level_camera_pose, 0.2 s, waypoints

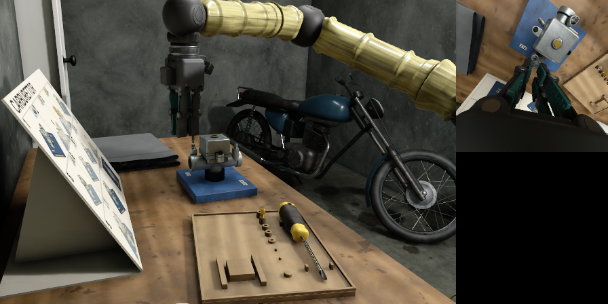R -91 200 862, -1 100 0, 57 0 -82, 13. Camera 1164, 0 28 96, 100 -1 0
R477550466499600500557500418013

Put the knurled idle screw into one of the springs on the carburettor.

R477551465499600500557500418000
